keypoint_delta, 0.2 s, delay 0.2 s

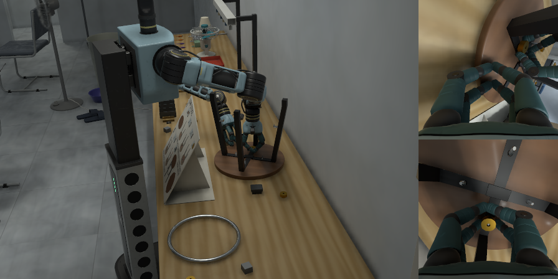R 136 984 1807, -1 100 -10, -100 0 7, 0, tips 19 -6 126, 19 3 124, -19 18 130, -19 -17 130. L 60 998 1896, 28 74 -61, 31 -67 -67, 0, tips 18 11 131, 19 0 125, -19 0 126, -19 12 131. Base. Camera 1025, -2 46 89, 100 5 0

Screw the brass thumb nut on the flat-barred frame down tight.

R497499502491501489487501518t500487504i500515505m500494498r500506498 L500504499499501501499501501t500497499i500493503m500495503r500497499 B500500500
